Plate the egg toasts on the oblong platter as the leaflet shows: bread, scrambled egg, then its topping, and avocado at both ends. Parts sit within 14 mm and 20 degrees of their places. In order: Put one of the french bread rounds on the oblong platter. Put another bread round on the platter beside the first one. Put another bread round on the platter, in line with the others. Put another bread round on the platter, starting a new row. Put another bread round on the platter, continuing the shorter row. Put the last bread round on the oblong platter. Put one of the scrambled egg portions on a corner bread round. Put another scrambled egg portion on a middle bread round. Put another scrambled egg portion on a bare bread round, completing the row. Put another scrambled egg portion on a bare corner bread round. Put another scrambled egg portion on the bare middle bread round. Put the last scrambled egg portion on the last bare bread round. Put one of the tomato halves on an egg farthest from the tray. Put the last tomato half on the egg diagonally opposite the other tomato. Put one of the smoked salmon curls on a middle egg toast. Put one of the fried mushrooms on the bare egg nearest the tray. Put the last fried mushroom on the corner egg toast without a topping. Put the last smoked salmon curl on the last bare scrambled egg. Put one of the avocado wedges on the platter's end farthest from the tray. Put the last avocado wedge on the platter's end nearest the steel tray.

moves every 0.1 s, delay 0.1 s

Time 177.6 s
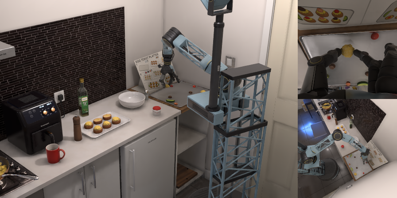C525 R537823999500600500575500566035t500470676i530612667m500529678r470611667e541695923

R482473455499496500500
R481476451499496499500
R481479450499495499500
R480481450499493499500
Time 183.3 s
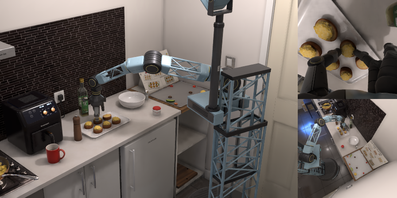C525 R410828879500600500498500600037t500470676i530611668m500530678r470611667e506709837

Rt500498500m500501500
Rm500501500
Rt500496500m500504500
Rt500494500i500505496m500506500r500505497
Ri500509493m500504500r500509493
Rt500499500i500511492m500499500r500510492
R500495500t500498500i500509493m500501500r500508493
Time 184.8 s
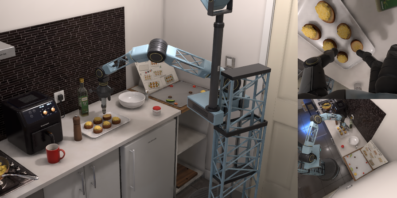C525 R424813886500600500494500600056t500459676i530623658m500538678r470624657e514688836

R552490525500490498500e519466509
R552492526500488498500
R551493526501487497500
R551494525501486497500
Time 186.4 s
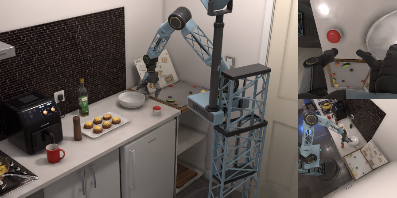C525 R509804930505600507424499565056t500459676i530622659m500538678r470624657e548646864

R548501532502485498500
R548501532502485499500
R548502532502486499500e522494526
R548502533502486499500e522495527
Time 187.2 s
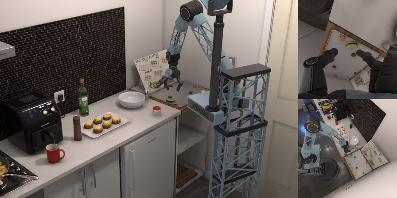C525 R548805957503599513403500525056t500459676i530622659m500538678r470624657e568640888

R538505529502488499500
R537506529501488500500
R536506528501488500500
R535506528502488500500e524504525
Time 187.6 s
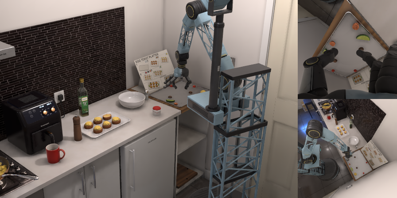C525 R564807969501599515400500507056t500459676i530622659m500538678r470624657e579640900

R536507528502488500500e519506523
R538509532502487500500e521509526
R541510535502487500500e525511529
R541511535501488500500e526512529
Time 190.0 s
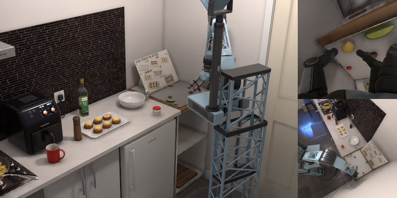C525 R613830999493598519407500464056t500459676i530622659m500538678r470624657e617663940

R501505500
R501505500
R500505500
R499505500
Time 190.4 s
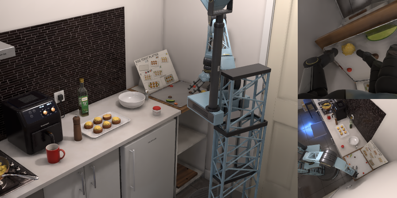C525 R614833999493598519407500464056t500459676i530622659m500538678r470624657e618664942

R499504500
R500503499
hold
hold
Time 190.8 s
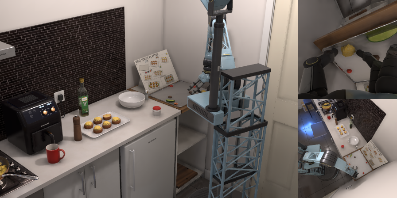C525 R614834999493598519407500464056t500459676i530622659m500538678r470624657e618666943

hold
hold
R500501500
R500501499m500501500
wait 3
R499500500t500504499i500502498m500497500
R499499500t500506499m500495500
R500499500
Rt500505500i500503497m500495500
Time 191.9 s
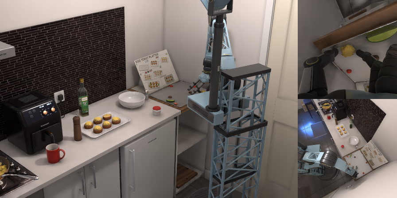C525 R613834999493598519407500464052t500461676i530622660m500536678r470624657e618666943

Rt500504500m500495500
Rt500504500
Rt500504500m500496500
Rt500504500m500496500
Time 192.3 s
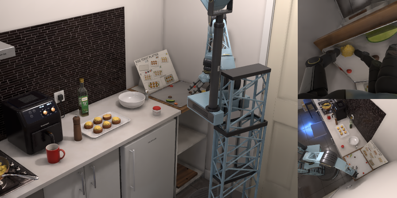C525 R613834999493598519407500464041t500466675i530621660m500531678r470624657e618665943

Rt500504500m500496500
Rt500504500m500496500
Rt500501500i500503497m500497499
Rt500501500i500500499m500496499r500495505
Rt500503499i500499501m500494498r500493506
Ri500499501m500495499r500493506
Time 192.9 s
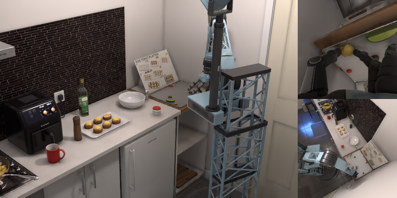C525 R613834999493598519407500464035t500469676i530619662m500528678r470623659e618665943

Ri500499500r500496503
hold
R500498500i500499501r500503498
R499492499i500495504
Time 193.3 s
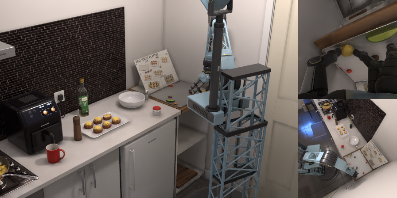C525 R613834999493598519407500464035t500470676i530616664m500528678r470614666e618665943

R497484498
R493475493i500498501r500501499
R487470488
R478467481500501500500i500500499
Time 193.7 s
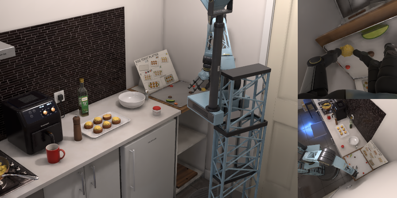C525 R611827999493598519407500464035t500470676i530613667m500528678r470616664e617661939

R470469473500503500500i500497502r500498501e473472469
R464473468499504500500e467474466
R461477466499505500500r500497502e465478466
R460481466499506500500r500496503
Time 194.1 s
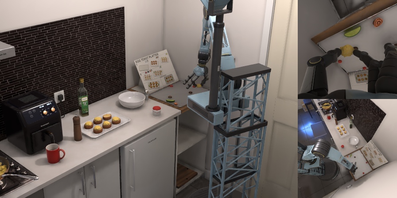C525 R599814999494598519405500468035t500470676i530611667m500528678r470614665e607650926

R460483466500507500500e470482467
R460485465500508500500e475484468
R459486465499509500500e477486468
R457487466499510500500e477488468
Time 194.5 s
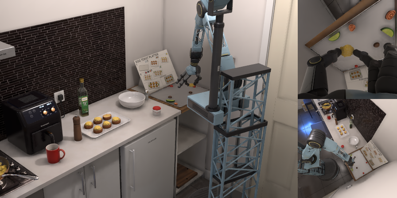C525 R582807985495598520402500479035t500470676i530610668m500528678r470611668e595642912

R455488465499510500500e477490469
R455490465500510500500e478491470
R456491466500510500500e479493472
R455492467499511500500e481495474
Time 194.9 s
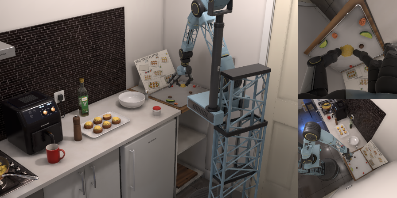C525 R564803970499598520400500493035t500470676i530610668m500528678r470610668e586637899

R454493466499511500500e482497476
R453495467500510500500e484498479
R453495467500510500500e485499483
R453496469499510501500e481502482
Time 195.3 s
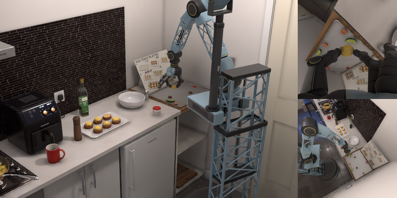C525 R545800957502598520400500508035t500470676i530610668m500528678r470610668e578636889

R453497469499510501500e476504479
R452499468499510500500e473506477
R451500469500510500500e473508478
R451501471500510500500
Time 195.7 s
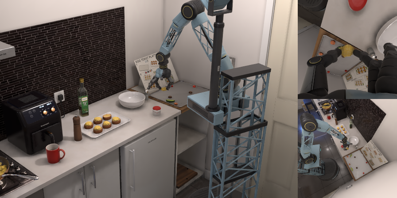C525 R525799944505598519403500523035t500470676i530610668m500528678r470610668e568637880

R451501472500510501500
R451502472500510501500
R451503472500510501500
R450504472499510500500
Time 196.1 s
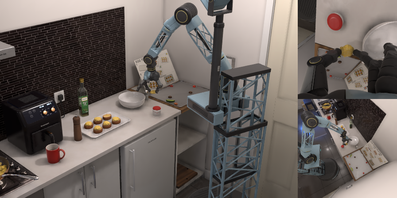C525 R505800932507598519407500538035t500470676i530610668m500528678r470610668e557642871

R450504473499510500500
R450506475500509501500
R450507475500509501500
R450507475500510501500
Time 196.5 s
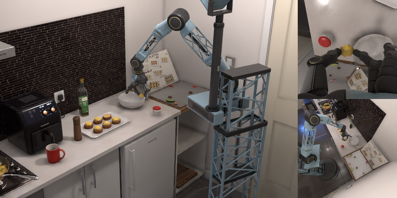C525 R484802921510598517414500550035t500470676i530610668m500528678r470610668e545649865

R450508476500510500500
R450510477500510501500e469530484
R449511478500510501500e470532486
R449512478500509501500
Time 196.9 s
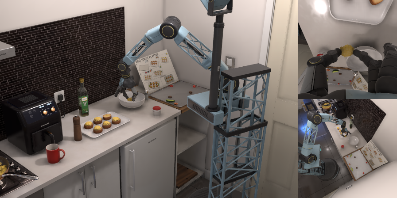C525 R463806911513598515422500563035t500470676i530610668m500528678r470610668e533660859

R450513479500508501500
R451515480500507501500
R451517480500506501500
R455519481500504501500
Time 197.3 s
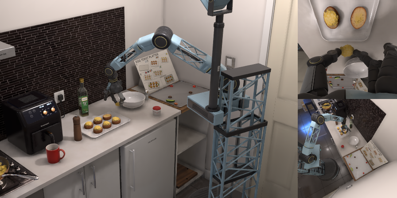C525 R442811902515598514431500572035t500470676i530610668m500528678r470610668e521675855

R461519484500503501500
R469519488500502501500
R477520492
R486518495500501501500
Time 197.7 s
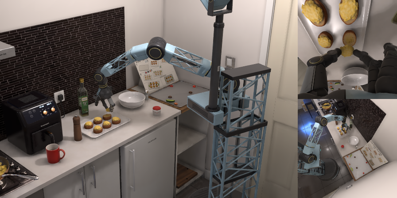C525 R427819896515598513434500575035t500470676i530610668m500528678r470610668e512692854

R493514498
R498508499
hold
hold
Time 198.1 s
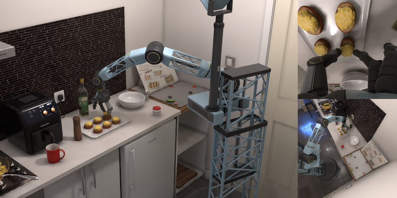C525 R424825895515598513434500575035t500470676i530610668m500528678r470610668e509700854

hold
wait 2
R501499501
hold
R501499501
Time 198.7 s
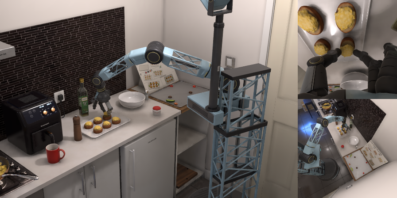C525 R424825895515598513434500575035t500470676i530610668m500528678r470610668e509699854

hold
hold
R500500500
R499502500
R499504500
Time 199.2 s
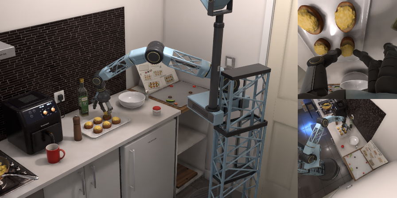C525 R424825895515598513434500575035t500470676i530610668m500528678r470610668e509699854

R500505500
R500504500
R500504500
R500504500
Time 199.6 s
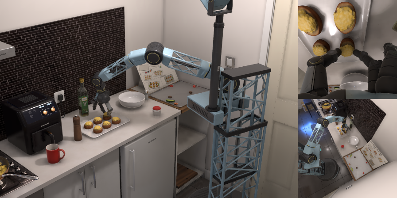C525 R423827895515598513434500575035t500470676i530610668m500528678r470610668e508701854

R500504500
R500502500
hold
hold
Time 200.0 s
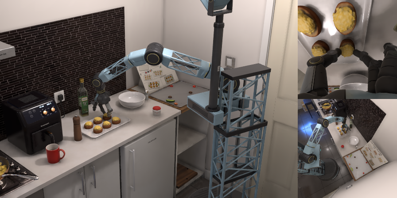C525 R423828895515598513434500575035t500470676i530610668m500528678r470610668e508702854

Rt500501500m500497500
Rt500501500m500499500
Rt500499500m500501500
Rt500499500
Rt500498500m500501500
Rt500498500m500501500
Rt500495500m500505500
Rt500495500i500507495r500507495
Ri500510492r500510492
Ri500511491r500511491
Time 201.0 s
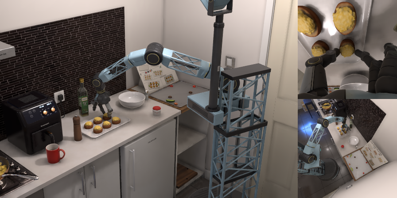C525 R423828895515598513434500575045t500465676i530613666m500533678r470613666e508702854

R501498500i500508493r500508493
R501491501t500497500i500506496m500503500r500505495
R502482503r500503497
R507473508t500498500
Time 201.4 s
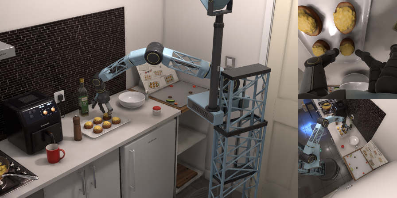C525 R423826895515598513434500575049t500462676i530624657m500535678r470623658e508701854

R513468514500501500500
R521466525500503500500r500501500
R528468534499505500500
R533473540499508500500e516471515
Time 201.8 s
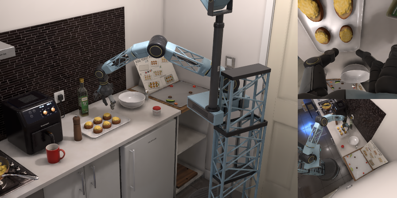C525 R430813903514598513436499577052t500461676i530624657m500537679r470625656e513690856

R535478543499509500500
R536482543499511500500
R536484545499513501500
R537485545499515501500
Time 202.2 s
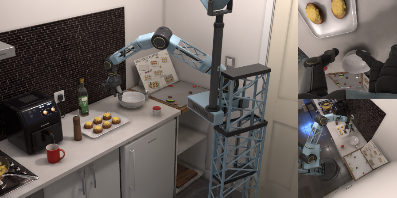C525 R444804920515598509448500585052t500461676i530624657m500537679r470625657e520678863

R537486545499515501500
R538489545499515501500
R538490546499515502500
R538492545499516502500
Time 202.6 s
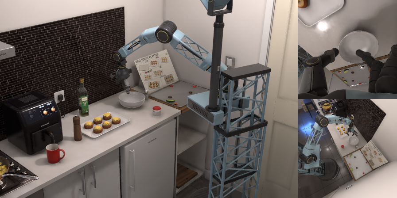C525 R460799939514599505468500595052t500461676i530624657m500537679r470625657e527671873

R537493545500515502500e513493521
R537495546500515501500e511496521
R538496546500515502500e512497523
R539497546500515502500
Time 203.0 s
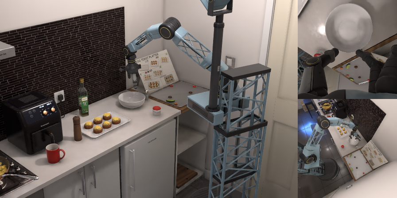C525 R475796958512599501490500599052t500461676i530624657m500537679r470625657e533668882

R539499546500515502500
R537500545500515502500
R538502546500515502500
R538503546500515502500
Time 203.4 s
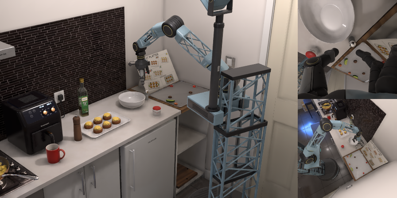C525 R491796977509600499512500599052t500461676i530624657m500537679r470625657e539667893

R538504546501515502500
R538507544501515502500
R538509544501515502500
R538511545501516502500e509514527
